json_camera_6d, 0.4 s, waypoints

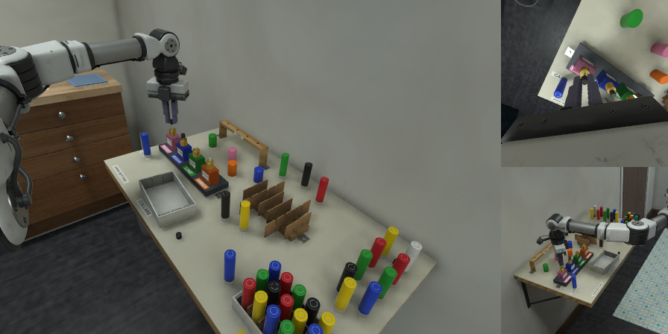R -250 -152 899, -6 83 56, 99 10 -3, 12. Base. Camera 521, 7 -82 -56
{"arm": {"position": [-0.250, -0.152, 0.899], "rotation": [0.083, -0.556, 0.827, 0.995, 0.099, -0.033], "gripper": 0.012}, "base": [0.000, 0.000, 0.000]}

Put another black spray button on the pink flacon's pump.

{"arm": {"position": [-0.250, -0.149, 0.900], "rotation": [0.083, -0.555, 0.828, 0.995, 0.099, -0.033], "gripper": 0.000}, "base": [0.000, 0.000, 0.000]}
